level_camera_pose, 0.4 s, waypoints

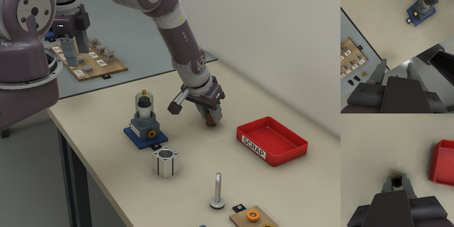R 107 706 1180, 29 88 36, 78 0 -63, 27. L -237 555 1226, 11 99 8, -27 11 -96, 58. Base. Camera 1587, 0 51 86, 100 0 0
R527676545529588536578500437027 L441639556511599508473511404058 B500500500

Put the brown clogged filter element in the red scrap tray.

R531666542531588535575500434022
